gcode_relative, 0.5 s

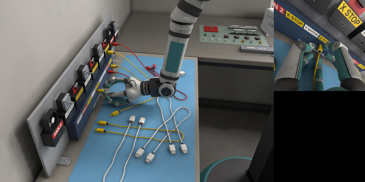R 730 -176 50, 93 -30 -21, -35 -89 -30, 36, tips 0 -27 148, 24 -8 147, 15 20 146, -15 21 146, -25 -8 146. Camera 723 708 688, -10 -80 -59, -99 14 -1

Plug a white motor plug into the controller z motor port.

G91 G1 X-3.3 Y1.2 Z1.7 A0.0 B0.0 C0.0 S40.6
M100 (middle) -0.8 -0.6 1.2
M100 (ring) 0.6 -1.1 0.6
